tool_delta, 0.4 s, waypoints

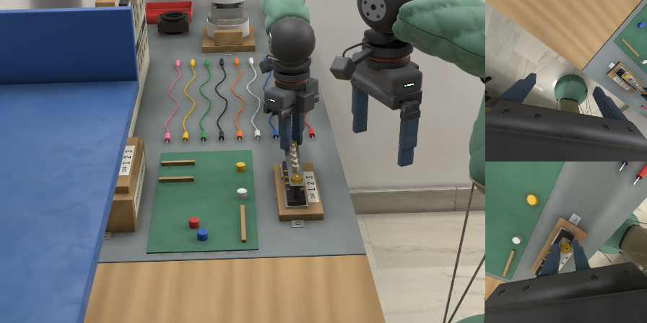R 79 712 1429, 0 100 0, 69 0 72, 25. L 189 525 1051, 0 100 0, -41 0 91, 110. Camera 790, -1 47 88, 100 2 0

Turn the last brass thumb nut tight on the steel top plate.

R502500500500500394500 L500500500
